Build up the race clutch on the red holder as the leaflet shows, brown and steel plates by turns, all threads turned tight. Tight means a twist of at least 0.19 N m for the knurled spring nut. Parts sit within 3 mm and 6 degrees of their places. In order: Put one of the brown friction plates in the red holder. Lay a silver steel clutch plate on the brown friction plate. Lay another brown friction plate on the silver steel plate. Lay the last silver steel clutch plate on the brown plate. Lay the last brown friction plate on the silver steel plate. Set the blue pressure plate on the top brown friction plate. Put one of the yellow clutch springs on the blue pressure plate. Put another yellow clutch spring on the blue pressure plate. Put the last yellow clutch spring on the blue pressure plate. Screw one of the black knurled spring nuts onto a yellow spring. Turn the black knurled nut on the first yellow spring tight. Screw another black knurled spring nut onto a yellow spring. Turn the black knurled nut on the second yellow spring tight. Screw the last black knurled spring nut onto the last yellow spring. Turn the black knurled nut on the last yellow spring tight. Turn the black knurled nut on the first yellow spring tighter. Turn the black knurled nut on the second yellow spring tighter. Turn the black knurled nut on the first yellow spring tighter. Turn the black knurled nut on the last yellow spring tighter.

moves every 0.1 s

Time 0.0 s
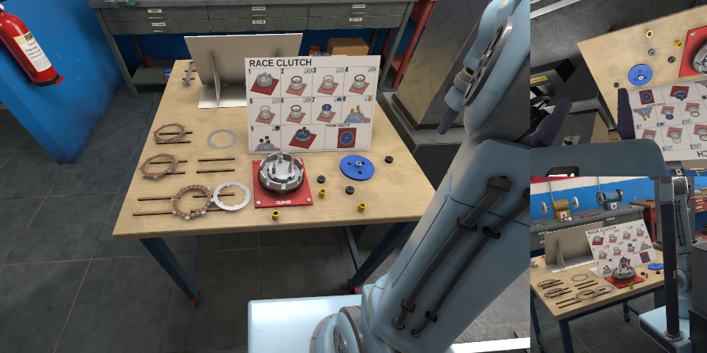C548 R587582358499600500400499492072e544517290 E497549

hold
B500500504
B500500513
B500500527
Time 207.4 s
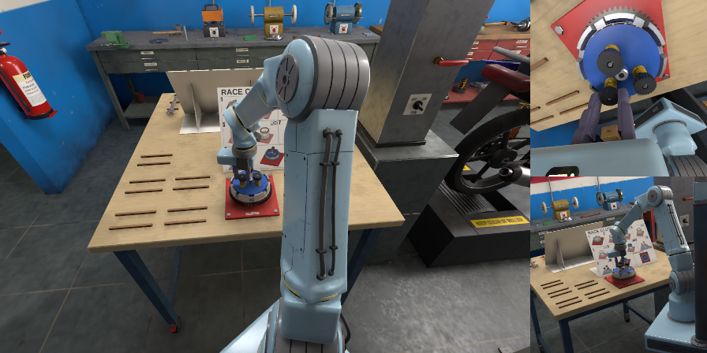C541 R479626391500600500598500481024e513529334 E460542

R497501496500552500500
R496501497500553500500
R495501499500554500500
R494501501500554500500
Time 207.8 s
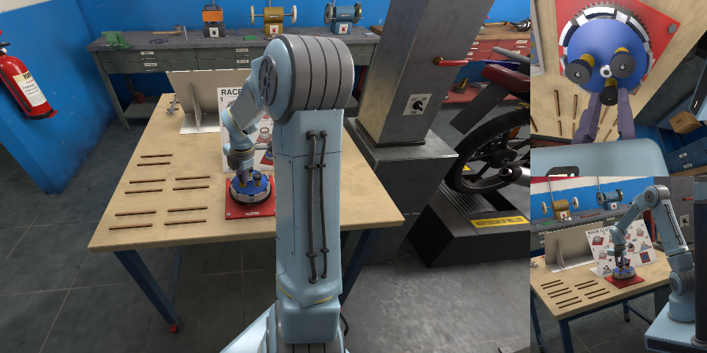C541 R477626390500600499555499416024e507527331 E460542

R494501503500555501500
R495501504501553501500
R495501505501553500500
R496501506501553500500
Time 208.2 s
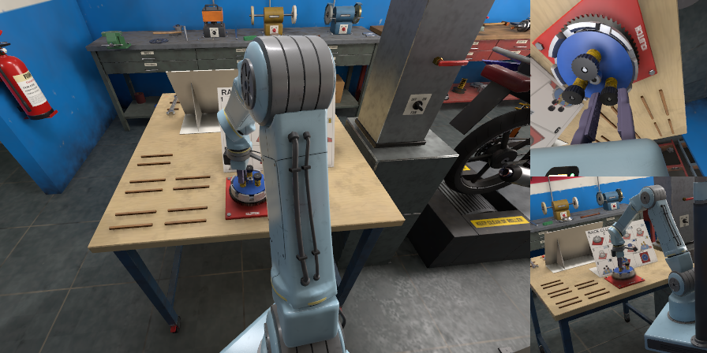C541 R475626389500600499477499403024e501527329 E460542

R497501506501553500500
R499501507501555500500
R500501507500557500500
R501501507500556500500
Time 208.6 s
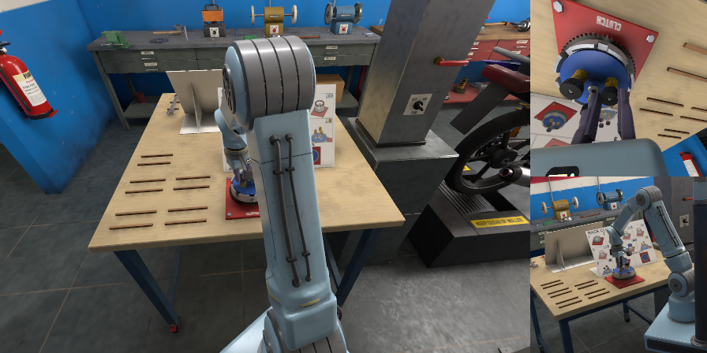C541 R473626391500600500413499450024e496527328 E460542

R502501506500557500500
R504501506500558500500
R505501505500556500500
R506501504500556500500
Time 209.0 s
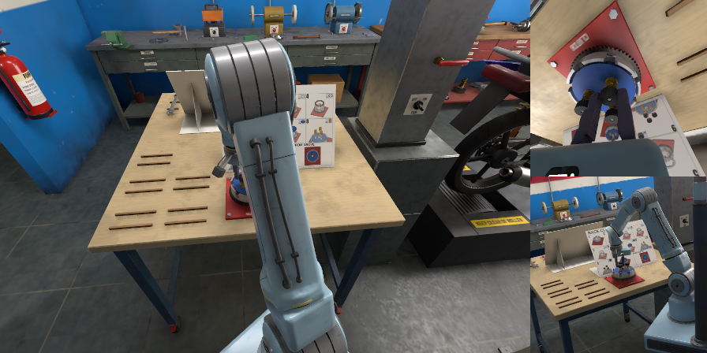C541 R473626393500600500405500532024e490528328 E460542

R506501502500557500500
R506501501500558500500e491502499
R507501500499559500500e490502499
R506501498499559501500
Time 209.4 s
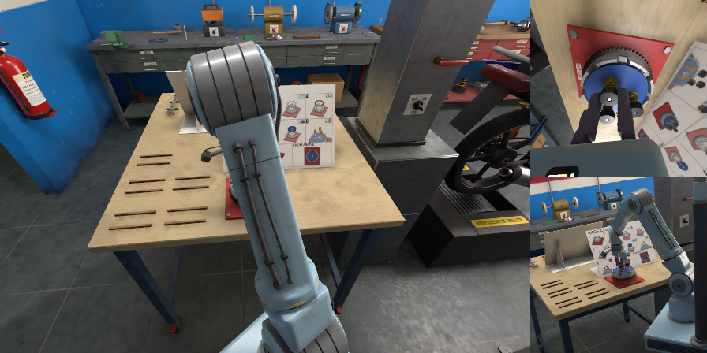C541 R474626395500600501463499593024e485530327 E460542

R506501497499560501500
R505501496499560501500
R504501495499561501500
R504501494499560500500
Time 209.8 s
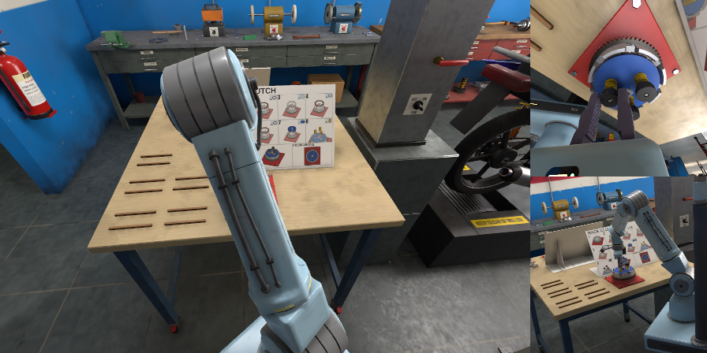C541 R476626395500600501548499588025e478531326 E460542

R503501493499560500500
R501501493499560501500
R499501493499560501500
R497501493500561501500
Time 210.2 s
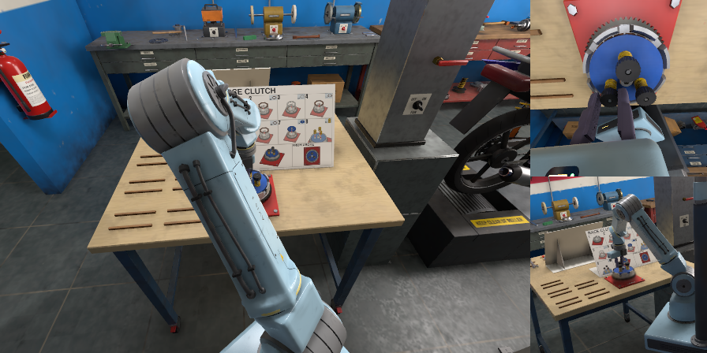C541 R478626393500600500599500517025e469534324 E460542

R496501493500560500500
R495500495500543501500
R494500498500521501500
R494501499500506501500
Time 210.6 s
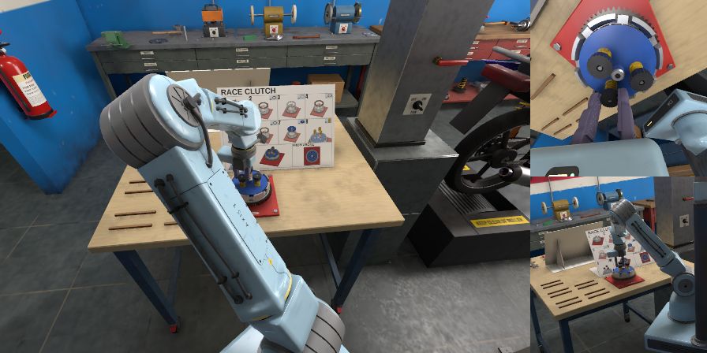C541 R478626392501600500595499468025e460538322 E460542

hold
R494501500500500501510
R497500499
R501498497
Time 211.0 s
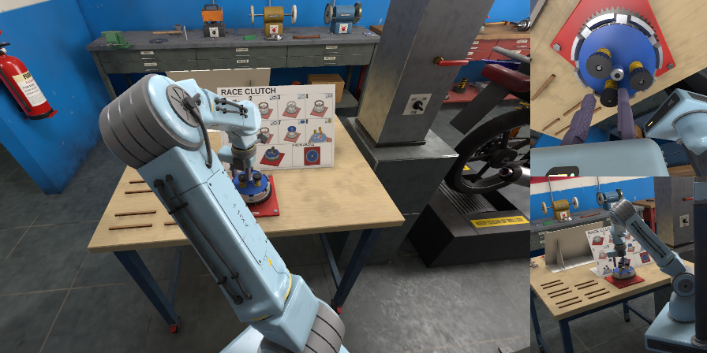C541 R478626391500600500594500467035e460538321 E460542

R503494499500489501500e503498498
R503490504500471500500e511494500
R503490509499459500500
R504491515500455500500
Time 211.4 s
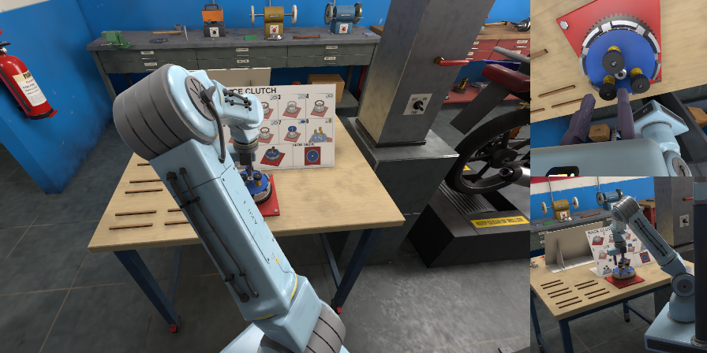C541 R480622394500600500599500512035e465535322 E460542

R505495520500454500500
R505498523500454500500
R505500524500453500500
R504502521500453500500
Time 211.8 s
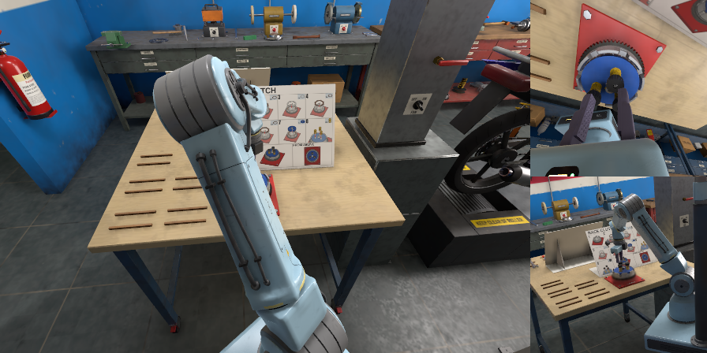C541 R482621404500600500568500573035e474535330 E460542

R501505516500452499500
R497509510500452499500
R494511504500452500500
R494509500500454500500
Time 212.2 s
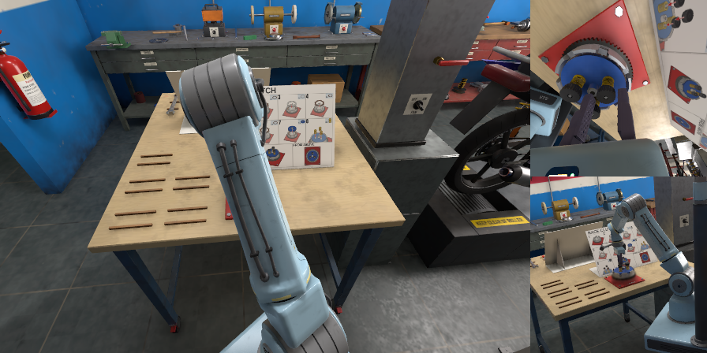C541 R480625407500600500503500600035e480536335 E460542

R497506498500474500480
R501503497500514500500
R505501497500546500500
R503500497500557500500
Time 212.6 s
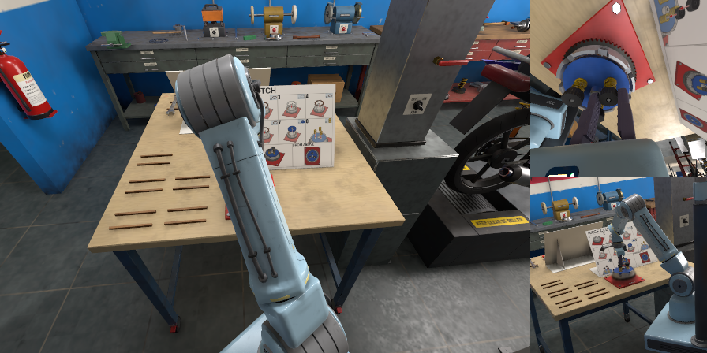C541 R481626406500600500531500595025e479536335 E460542

R503500496500560500500
R502500494501560501500
R500500493501560501500
R499500493500560501500
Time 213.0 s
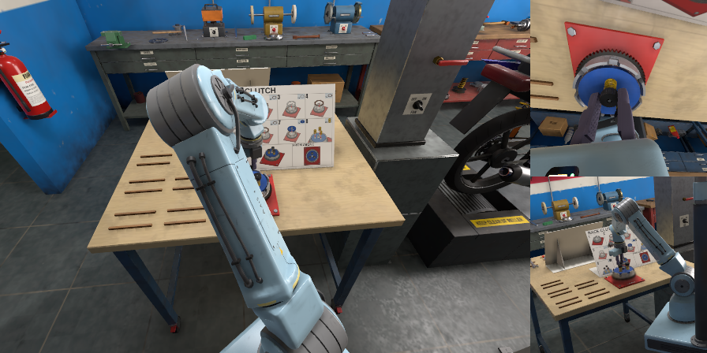C541 R482626404500600501593500537025e469539332 E460542

R497501494499560501500
R496501494499559501500
R496500494500549500510
R500499494500524500500
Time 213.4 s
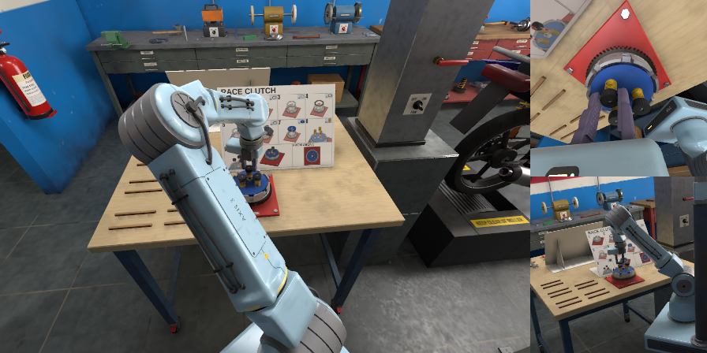C541 R483626402500600500593500463027e458545331 E460542

R503495497500498500500
R504490502500473500500
R505489502500459500500
R506491499500453500500
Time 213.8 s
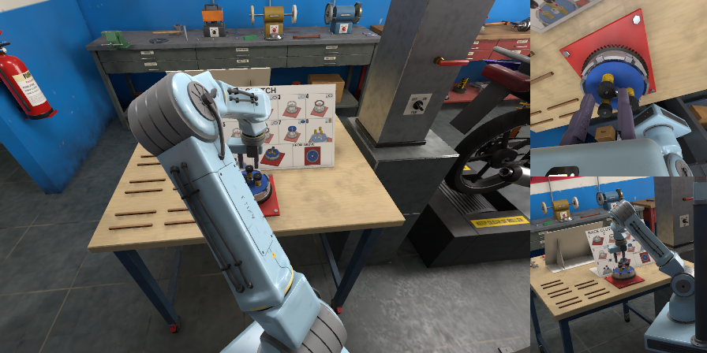C541 R485623402500600500600500505035e464540330 E460542

R508494495500452500500
R510497492500452500500
R508500491500453500500
R506502491499453500500
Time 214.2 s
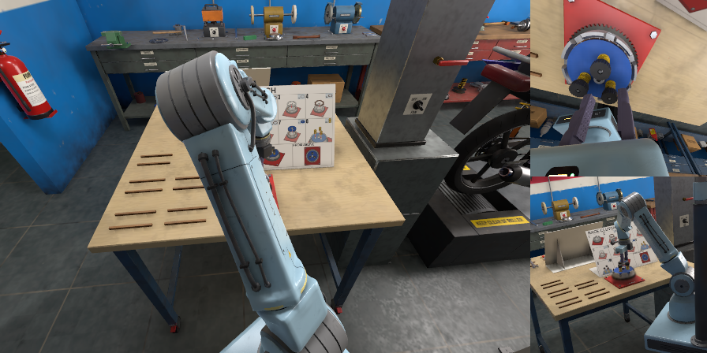C541 R488622399500600500571500570035e476533328 E460542

R502505494499453499500
R498509498500452499500
R495510500500453500500
R494509499500453500500
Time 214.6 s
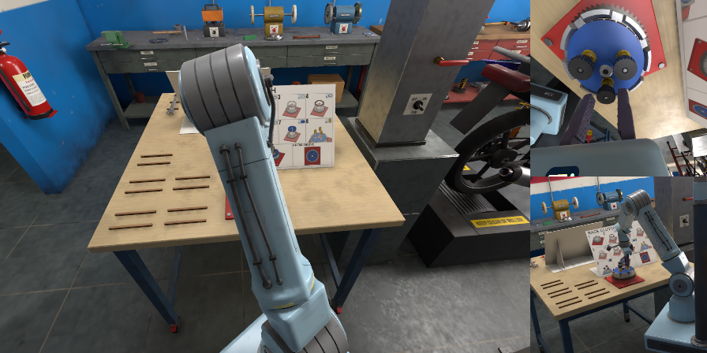C541 R487625398500600500507500600035e483531329 E460542

R497506498500472500480
R501503497500515500500
R504501498500546500500
R504500498500557501500
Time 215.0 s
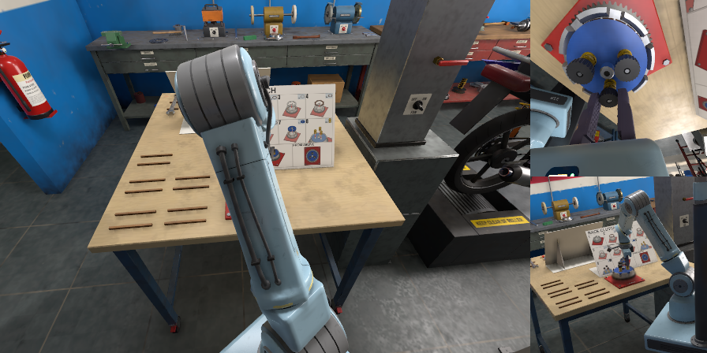C541 R488627397500600500535500594025e482531329 E460542

R505500497500559501500e484504498
R504500495500559500500e482505497
R503500495500559500500
R501500494500559500500
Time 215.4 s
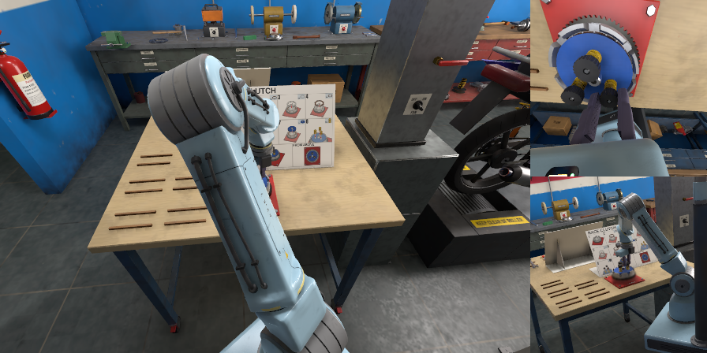C541 R490627395500600500595500533025e473534327 E460542

R500500494500559500500
R498500494500559500500
R498500496500548500500
R497500498500525500500
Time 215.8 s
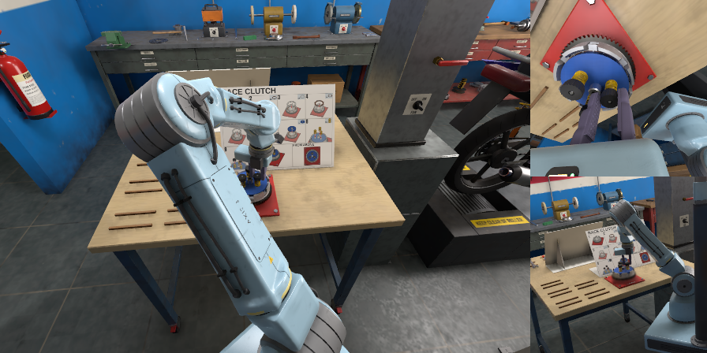C541 R490626393500600500592500460025e462539326 E460542

hold
hold
R499501499500500500510
R500501498
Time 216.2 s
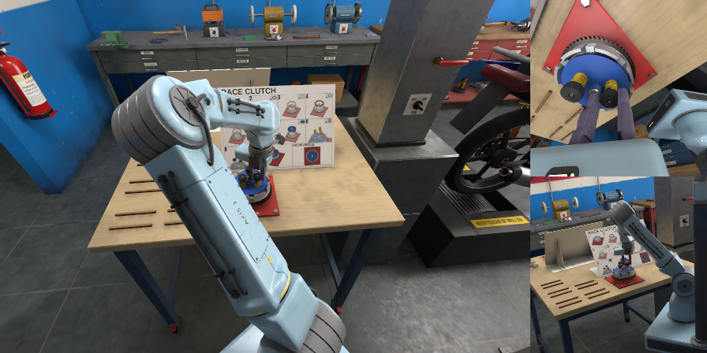C541 R490627393500600500590500457031e461540326 E460542

Re497502500
R500500500
hold
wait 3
R500501500
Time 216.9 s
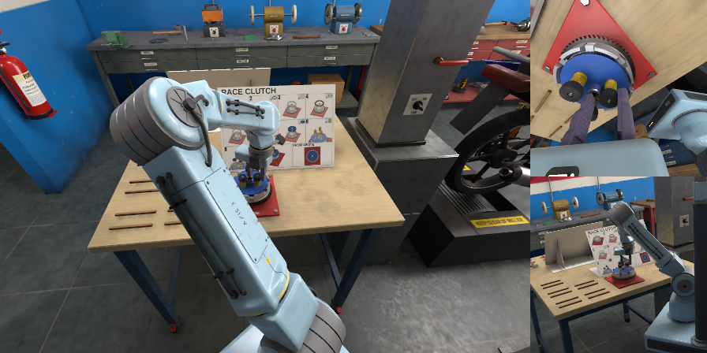C541 R490627393500600500590500457034e460541326 E460542

hold
hold
hold
R500492500500498500500
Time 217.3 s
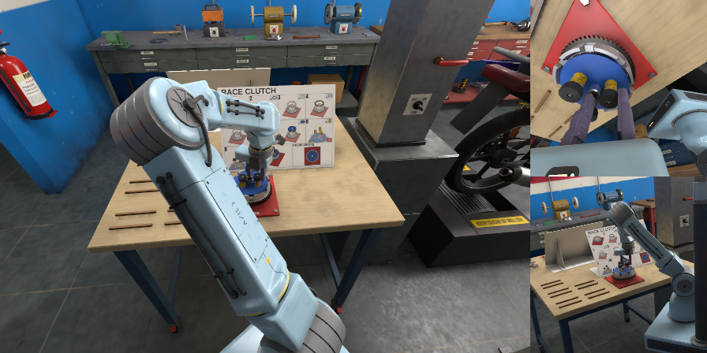C541 R490627393500600500591500458034e460541326 E460542

R500482502500494500516
R497473509500481500500
R493469517500467500500
R490471521500458500500
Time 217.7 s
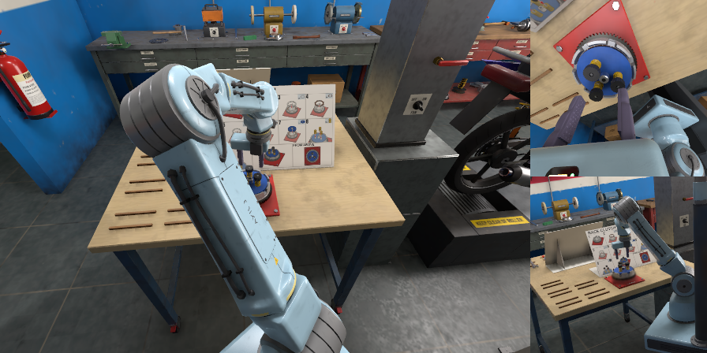C541 R488615398500600500600500493050e466536324 E460542

R490475522500455500500
R490479522500456500500
R490481521500457500500
R492484518500463500500
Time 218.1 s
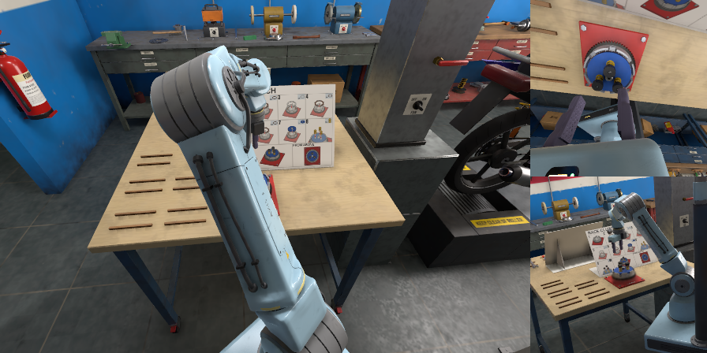C541 R483606407500600500583500555050e474534328 E460542

R493487514500470500500
R496491510500480500500
R497495506500488500500
R499498503500494500500
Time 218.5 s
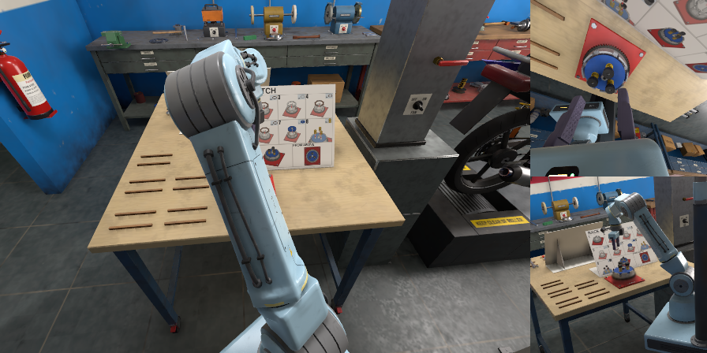C541 R481602410500600500565500576050e477534331 E460542

hold
hold
hold
hold
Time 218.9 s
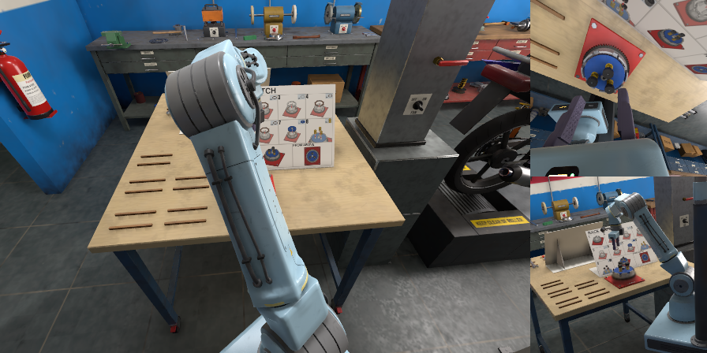C541 R482602410500600500565500576050e477534331 E460542

hold
hold
hold
hold
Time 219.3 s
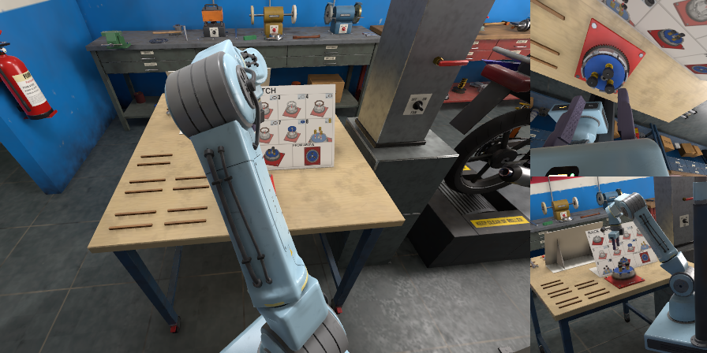C541 R481602410500600500565500576050e477534331 E460542

done
